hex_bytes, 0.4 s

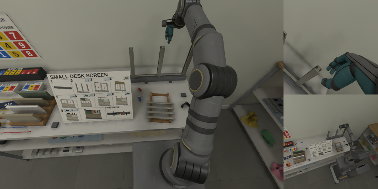R 142 348 622, -3 100 1, -7 -2 100, 22, tips 13 22 104, 18 57 105, 4 57 105. Base. Camera 694, 0 81 59, 100 0 0

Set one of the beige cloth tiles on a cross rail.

80B7FE7FE800800800B7D80080080080080080080080080074AAA0800
